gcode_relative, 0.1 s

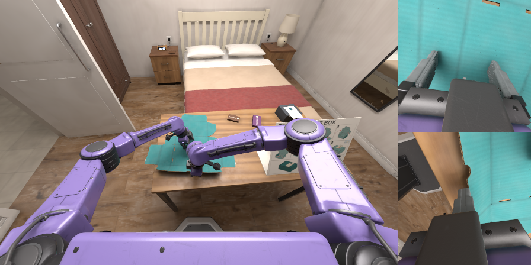R 375 15 64, 1 5 -100, 100 -4 1, 0. L 571 50 19, -1 -34 -94, -100 4 0, 93. Base. Head 0 52. Camera 121 -1 719, 62 0 -79, 0 -100 0

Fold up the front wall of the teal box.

T1 G91 G1 X9.3 Y-0.3 Z1.2 A0.6 B-2.2 C0.0 S0.0
T2 G91 G1 X0.0 Y0.0 Z0.0 A0.0 B0.0 C0.0 S94.0
